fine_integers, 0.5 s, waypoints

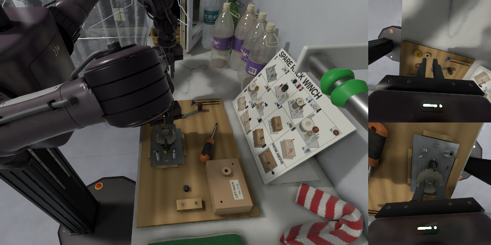R 386 29 70, 0 0 -100, -96 -27 0, 28. L 412 271 155, 0 0 -100, 98 18 0, 16. Base. Camera 411 -460 626, 6 69 -72, 100 -9 0
38643,2916,6965,25034,-18923,20,2794,41190,27077,15531,20108,24104,-9,1601,0,0,0

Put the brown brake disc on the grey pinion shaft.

38973,-1810,14659,25057,-18905,1,2794,39123,20688,11489,20038,24244,45,4301,-3,0,-2
